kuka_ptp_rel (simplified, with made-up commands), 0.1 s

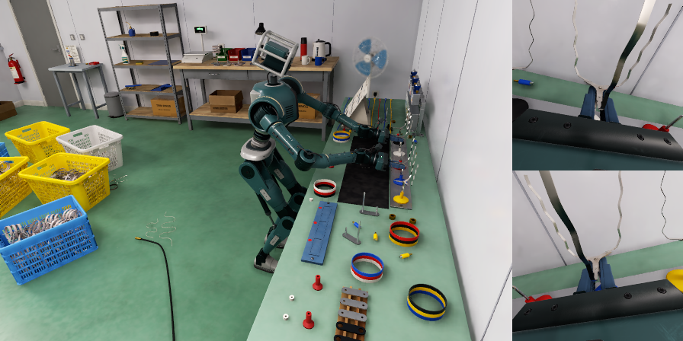R joints 53 27 -69 74 -26 -43 91, 719 -169 97, 99 -1 -14, -1 -100 -1, 10. L joints 55 27 -71 74 -25 -44 92, 718 162 97, 99 0 -15, 1 -100 2, 10. Torso joints 361. Base. Camera 579 -1750 887, -32 82 -47, 94 34 -6

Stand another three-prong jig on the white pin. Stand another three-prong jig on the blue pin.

R: PTP_REL {A1 -0.21, A2 -0.14, A3 0.03, A4 -0.29, A5 -0.38, A6 0.17, A7 0.29}
R: GRIP(24.0)
L: PTP_REL {A1 -0.31, A2 -0.22, A3 0.11, A4 -0.57, A5 -0.66, A6 0.31, A7 0.46}
L: GRIP(24.0)
